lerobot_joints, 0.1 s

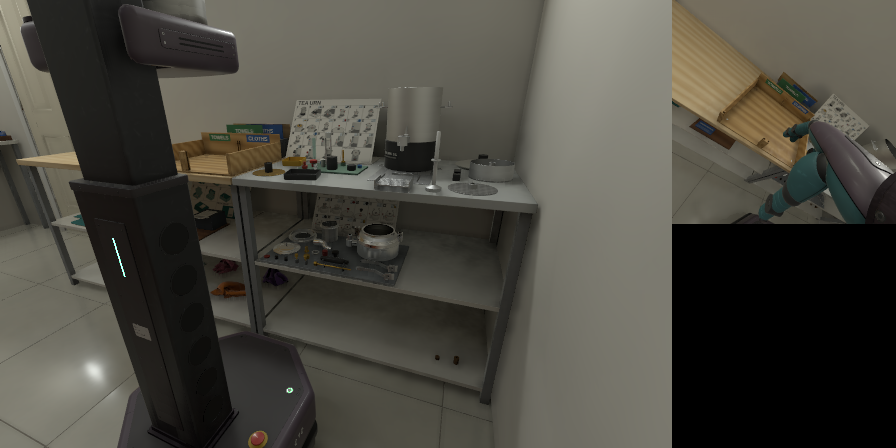R joints -97 38 -22 91 -30 50 99, 247 496 1150, 0 0 -100, 100 0 0, 96, tips 15 -12 123, 24 105 124, 6 106 125, -10 40 67, -22 39 60. Torso joints 870. Base. Camera -484 -578 1044, 86 36 -37, 38 -92 -2
{"j1.pos": -97.1, "j2.pos": 37.6, "j3.pos": -22.2, "j4.pos": 91.2, "j5.pos": -30.4, "j6.pos": 50.4, "j7.pos": 99.1, "grip.pos": 100, "thumb_x.pos": 15.1, "thumb_y.pos": -12.3, "thumb_z.pos": 123.0, "index_x.pos": 23.8, "index_y.pos": 105.4, "index_z.pos": 124.3, "middle_x.pos": 6.1, "middle_y.pos": 106.3, "middle_z.pos": 125.3, "ring_x.pos": -9.7, "ring_y.pos": 39.8, "ring_z.pos": 66.7, "little_x.pos": -21.6, "little_y.pos": 39.2, "little_z.pos": 59.7, "t1.pos": 869.8, "forward.pos": 0.0, "left.pos": 0.0, "turn_left.pos": 0.0}

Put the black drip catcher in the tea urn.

{"j1.pos": -97.1, "j2.pos": 38.0, "j3.pos": -22.2, "j4.pos": 91.4, "j5.pos": -30.5, "j6.pos": 49.9, "j7.pos": 99.4, "grip.pos": 100, "thumb_x.pos": 14.9, "thumb_y.pos": -12.0, "thumb_z.pos": 123.1, "index_x.pos": 23.1, "index_y.pos": 105.6, "index_z.pos": 124.3, "middle_x.pos": 5.9, "middle_y.pos": 106.3, "middle_z.pos": 125.3, "ring_x.pos": -9.8, "ring_y.pos": 39.8, "ring_z.pos": 66.5, "little_x.pos": -21.5, "little_y.pos": 39.3, "little_z.pos": 59.6, "t1.pos": 845.3, "forward.pos": 0.0, "left.pos": -0.3, "turn_left.pos": 0.0}
